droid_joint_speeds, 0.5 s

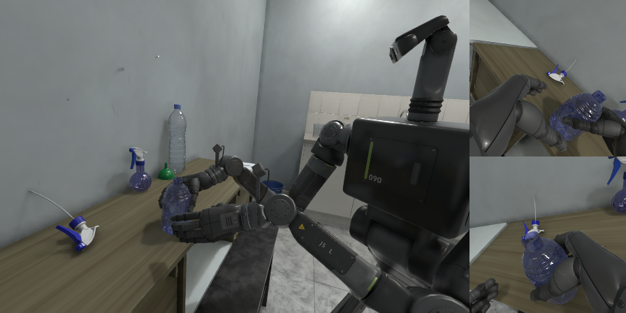R joints 21 12 15 112 23 -68 56, 573 -305 76, 59 59 -55, 71 -71 0, 78, tips 15 -4 125, 21 87 125, 4 91 125, -13 92 122, -28 87 109. L joints 46 -2 -56 89 -1 -48 112, 541 -209 92, 24 -90 -37, -97 -26 0, 96, tips 15 12 123, 21 -106 124, 4 -106 125, -13 -107 122, -28 -104 102. Torso joints 260. Camera 711 301 385, -46 -86 -24, -89 45 7

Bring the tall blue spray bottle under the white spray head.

[-0.05, 0.13, -0.05, 0.06, 0.04, 0.02, 0.14, 0.00, 0.000, -0.021, -0.005, 0.000, 0.039, -0.004, 0.000, 0.033, -0.001, 0.000, 0.028, 0.001, -0.001, 0.034, -0.014, 0.00, 0.00, 0.00, 0.00, 0.00, 0.00, 0.00, 0.00, 0.000, 0.000, 0.000, 0.000, 0.000, 0.000, 0.000, 0.000, 0.000, 0.000, 0.000, 0.000, 0.000, 0.000, 0.000, 0.000]
